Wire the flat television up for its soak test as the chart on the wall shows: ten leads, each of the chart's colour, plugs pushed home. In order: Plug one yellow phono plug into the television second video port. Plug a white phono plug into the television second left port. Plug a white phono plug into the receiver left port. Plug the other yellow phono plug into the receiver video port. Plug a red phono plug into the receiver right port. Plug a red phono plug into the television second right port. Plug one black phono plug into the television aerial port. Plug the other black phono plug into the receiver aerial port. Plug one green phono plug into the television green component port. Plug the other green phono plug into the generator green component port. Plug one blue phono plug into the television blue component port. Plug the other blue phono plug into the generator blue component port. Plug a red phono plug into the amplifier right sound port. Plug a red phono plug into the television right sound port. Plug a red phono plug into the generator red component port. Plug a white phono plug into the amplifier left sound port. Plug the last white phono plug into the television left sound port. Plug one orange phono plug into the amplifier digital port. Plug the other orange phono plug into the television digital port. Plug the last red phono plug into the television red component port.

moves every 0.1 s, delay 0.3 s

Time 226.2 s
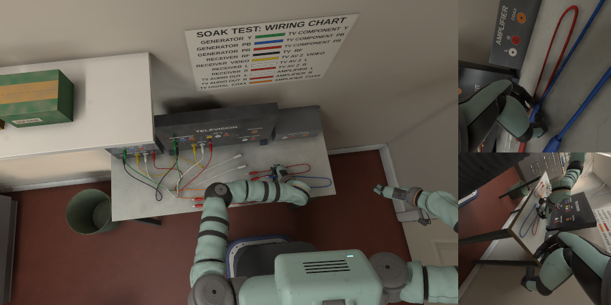C574 R638771299507591540402500519008t515524590i515554592m505536562e672682226 L543802317460592498504500400004t515474590i516451591m506464562e489741287

L499484498m500500497
L499481498t501495499i501505498
L499482499t500497500i500503499m500500497
L499488499i500504498
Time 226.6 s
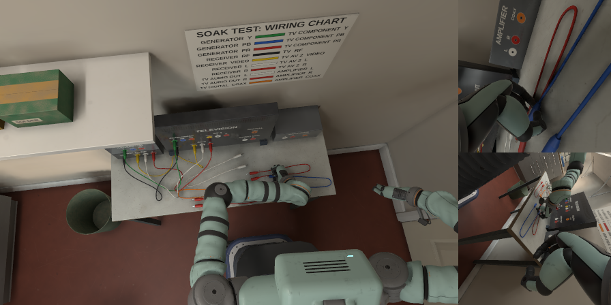C574 R638771299507591540402500519008t515524590i515554592m505536562e672682226 L543801316460591498504500400001t515471589i516451591m506464559e489740287

Lm500500498
Lt501496498m500499498
hold
L499497499500501500500
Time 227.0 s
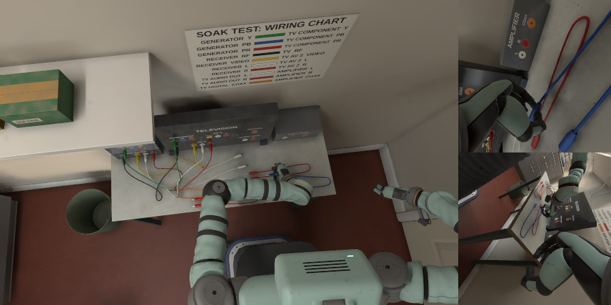C574 R638771299507591540402500519008t515524590i515554592m505536562e672682226 L543794316460591498504500400001t514471591i515451592m506464555e488737288

L496491499499504501500
L492485500498508501500
L487479501497512502500
L482475501497515502500
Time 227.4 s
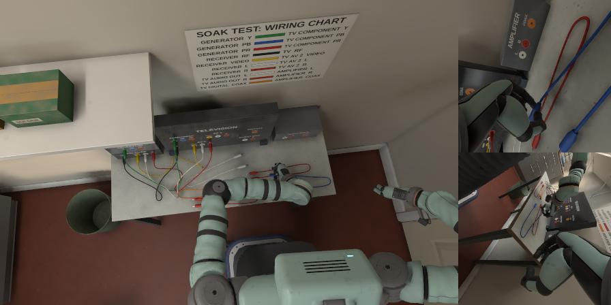C574 R638771299507591540402500519008t515524590i515554592m505536562e672682226 L543794316459591498504500400002t515471590i515451591m506463554e488737288

L478475501496516502500i501505498
L474478502496517503500t500495498
L469482503496517503500t500494497i501506497
L463487504496517503500t500493497i501507497m500500499
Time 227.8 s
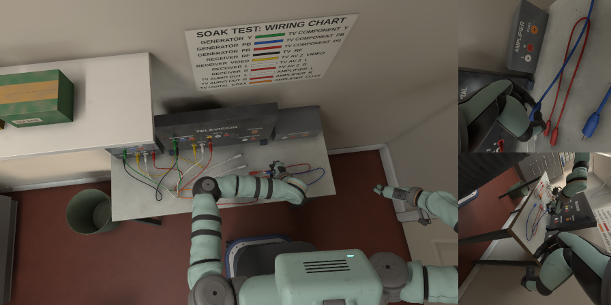C574 R638771299507591540402500519008t515524590i515554592m505536562e672682226 L538786317457590502486496401002t515471590i515451591m506463554e479732290

L458492504496517503500t501492496i502508496
L454495505496517503500
L451496505495517504500
L451494505496517504500
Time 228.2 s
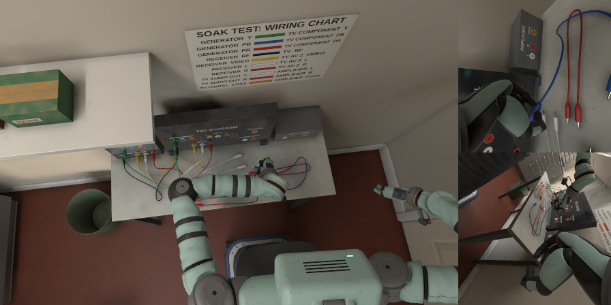C574 R638771299507591540402500519008t515524590i515554592m505536562e672682226 L524778319455589509461489409001t514471590i515451591m506463553e460727287

L453491504496517503500
L453488504495517503500
L453484505496518503500
L454483505496518503500
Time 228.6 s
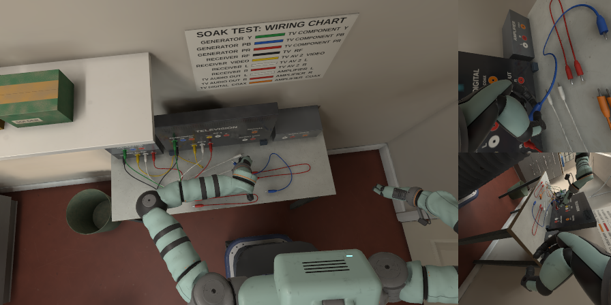C574 R638771299507591540402500519008t515524590i515554592m505536562e672682226 L503776322454587516439481423001t514471590i517452592m506463553e439723275

L456482504496517503500
L460482504496517503500
L464485504496518503500
L468487503496518503500
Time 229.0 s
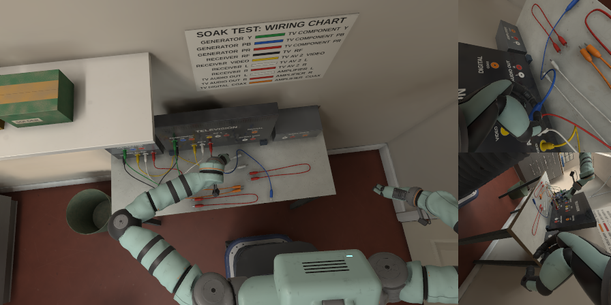C574 R638771299507591540402500519008t515524590i515554592m505536562e672682226 L483770325455586522422474444001t514471590i517452592m506463553e424714261

L474489502495517503500
L479492503496516503500
L483499506497514503500
L484505509498510502500
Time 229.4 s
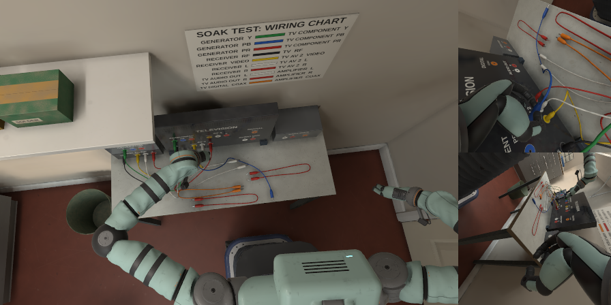C574 R638771299507591540402500519008t515524590i515554592m505536562e672682226 L467764327459586529411468468001t514471590i517452592m506463553e419708252

L488508512499506501500
L493508513499502501500
L497504508
Lt502494498i500507496
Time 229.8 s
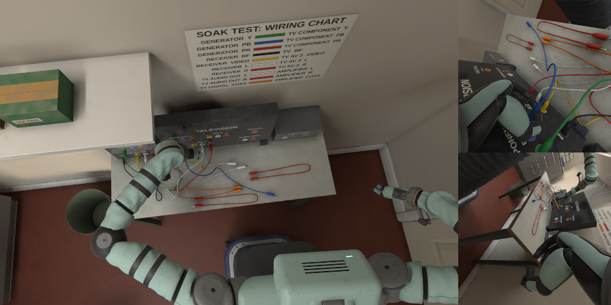C574 R638771299507591540402500519008t515524590i515554592m505536562e672682226 L458763330462586533407464489001t514471590i517452592m506463553e419708252

Lt502497499i499505497
Li499504498
Lm500500501
L499499499501500500500i501503498
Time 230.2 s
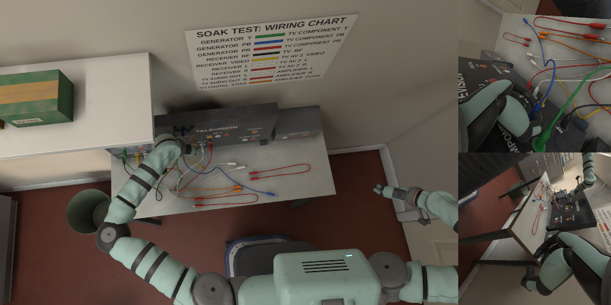C574 R638771299507591540402500519008t515524590i515554592m505536562e672682226 L456766334462587533408463491001t514471590i517452592m506463553e420710255

L500499500
L500499501
L500499503
L499499504
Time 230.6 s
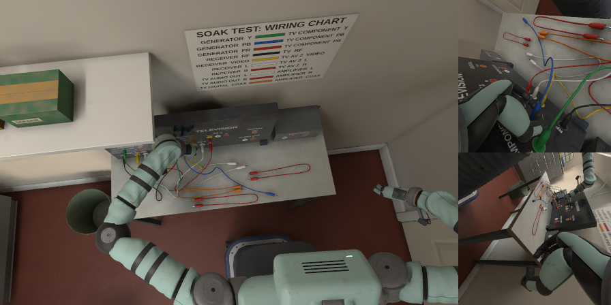C574 R638771299507591540402500519008t515524590i515554592m505536562e672682226 L456766334462586533408463491002t516472590i515452592m506463553e420710255

L499499504
L499498503
Li500504498
Li500505498
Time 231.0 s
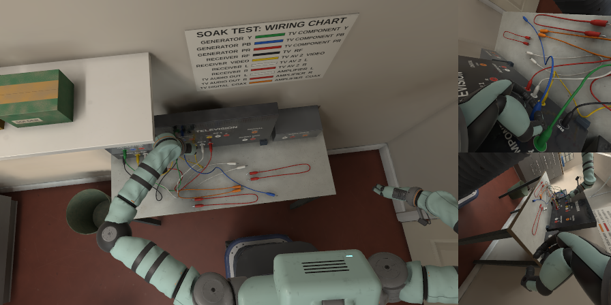C574 R638771299507591540402500519008t515524590i515554592m505536562e672682226 L456766336462586533408463491002t516472590i516452591m506463554e421711256

L500499501t499495498i501506497
Lt499494498m500500499
Lt499493497i501507496
L499499499t499492497i501508496
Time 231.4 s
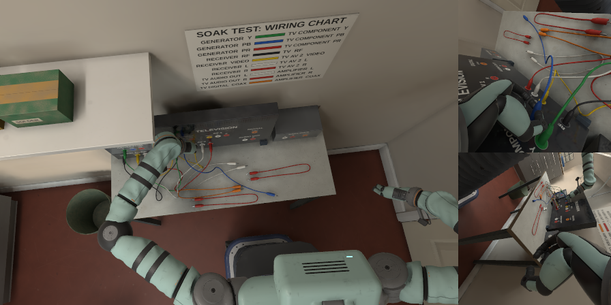C574 R638771299507591540402500519008t515524590i515554592m505536562e672682226 L456766336462586533408463491002t516472590i515452591m506463554e421711257

L500498496
L501497494
L501497493t500494498i501506497
L500497493t500497499i501504498
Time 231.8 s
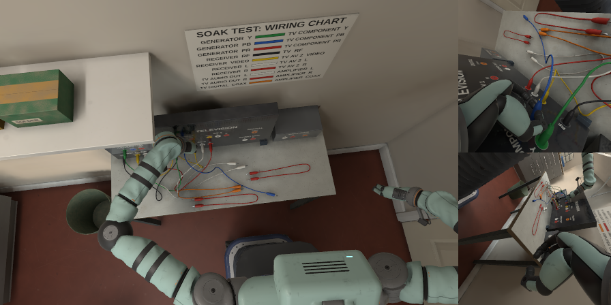C574 R638771299507591540402500519008t515524590i515554592m505536562e672682226 L456766336462586533408463491002t516471590i515452591m506463553e421711257

L500498496
Lm500500501
hold
hold
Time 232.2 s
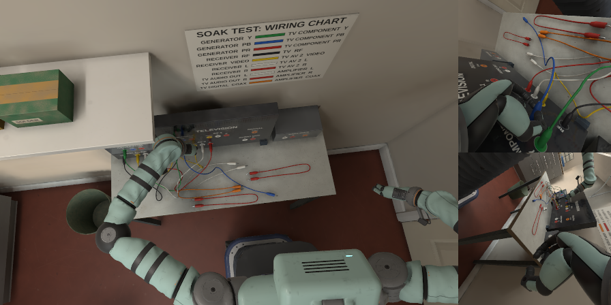C574 R638771299507591540402500519008t515524590i515554592m505536562e672682226 L457766334462586534408463491002t515471591i515452592m506463553e420710255

L500498501
L501498503
L500499504
L499499504
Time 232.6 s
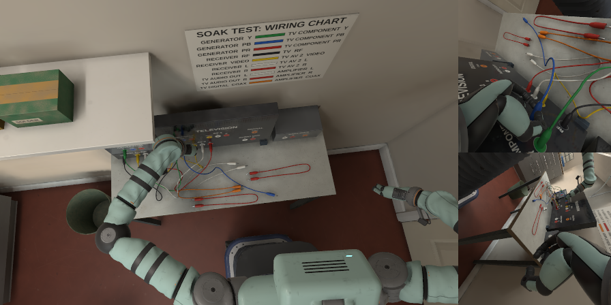C574 R638771299507591540402500519008t515524590i515554592m505536562e672682226 L457766334462586533408463491002t515472591i516452592m506463554e420710255

L499498504
L499498504
L500499502
Lt499496498i501505497
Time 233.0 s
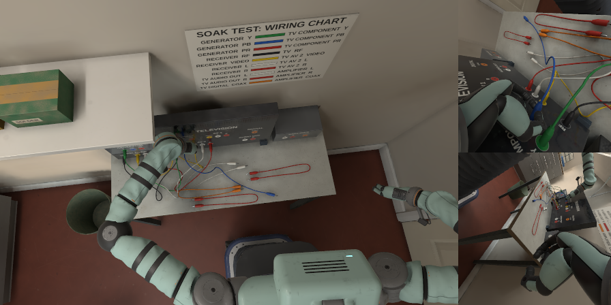C574 R638771299507591540402500519008t515524590i515554592m505536562e672682226 L457766336462586533408463491002t515472591i516452592m506463554e421711257

hold
Lt499495498i501506497
Lt499492496i501508495
L499498501t500485493i502514491
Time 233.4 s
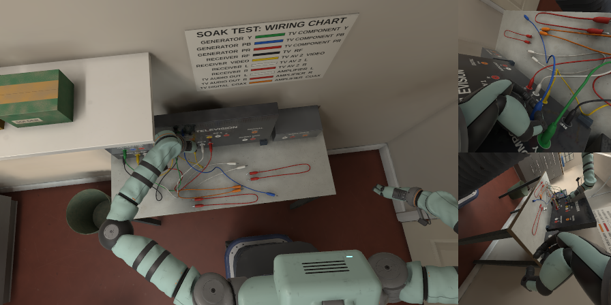C574 R638771299507591540402500519008t515524590i515554592m505536562e672682226 L457766337462586533408463491002t516472591i516452591m506463554e421711257

L498498503t502479487i505519485
L498498504500501500500
L498498504t502479486i504520484m500500499
L498498503501501501500
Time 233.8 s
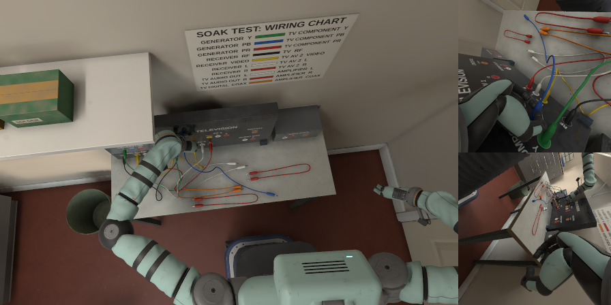C574 R638771299507591540402500519008t515524590i515554592m505536562e672682226 L456766337462586533408463491001t516471590i516452591m506463554e422711258

L497497504501502501500i505520485
L497498505
L497498506501501500500
L497498507
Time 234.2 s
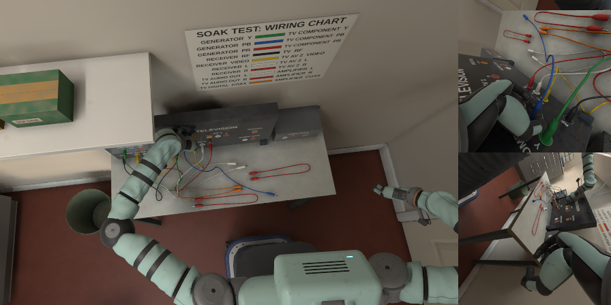C574 R638771299507591540402500519008t515524590i515554592m505536562e672682226 L456766338462586534408462493001t516471591i516452591m506463553e422712258

L497498508501501500500
L497498508t499481488i505521483
L497497506501501500500
Lt500480487i505520485
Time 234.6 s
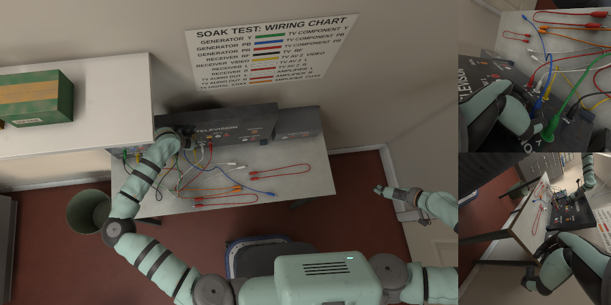C574 R638771299507591540402500519008t515524590i515554592m505536562e672682227 L456766340463586536408462495000t518469590i515451592m506463553e423712259

hold
hold
L498497503t499490495i502512494
L499497501t499500500i500501500
L499497500t500501500i500499500
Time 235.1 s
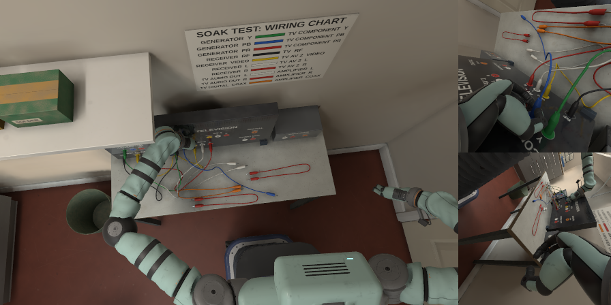C574 R638771299507591540402500519008t515524590i515554592m505536562e672682227 L456766341463585537408462496000t518469589i515451592m506463553e423713260

L499497500t499502500i499499500
L502491497t500502500i500499499
L506483493t499500500i500501500
L509482485499503499500t500503500i500496499
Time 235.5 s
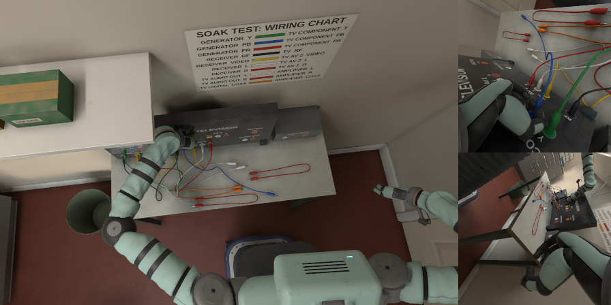C574 R638771299507591540402500519008t515524590i515554592m505536562e672682227 L456765341463585537408462496002t519470590i515449592m506463553e423712260

L510486479498507498500t498503501m500501504
L511491482498512498500t497504501i499497500m500500505
L511496489497515497500m500499506
L513500492496516497500m500500505
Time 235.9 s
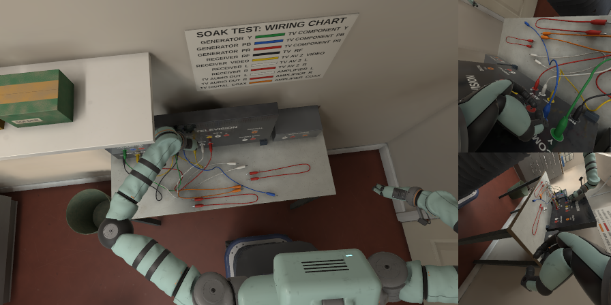C574 R638771299507591540402500519008t515524590i515554592m505536562e672682226 L459759336466586538407463501005t518473590i515447591m506463553e421709257

L515502493497517497500m500500504
L518503491497517497500t499500500m500501503e505503508
L522505488497517497500
L527509486497517497500
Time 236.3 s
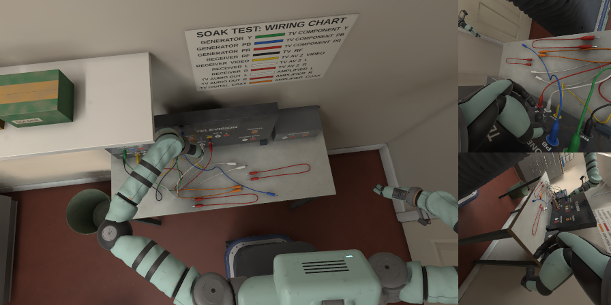C574 R638771299507591540402500519008t515524590i515554592m505536562e672682226 L465759332477589540408467522008t515475590i515446592m506463559e421709257

L531512485497517497500
L533513485497517497500m499500501
L535515484496517497500
L536514482496517497500
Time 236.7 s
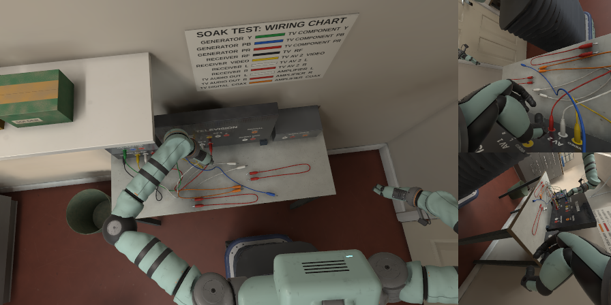C574 R638771299507591540402500519008t515524590i515554592m505536562e672682226 L476763327492591540416472547008t515475590i515446592m506464562e423712260

L537512482497517496500
L536510483497517496500
L535507484497517497500
L535504484497517497500
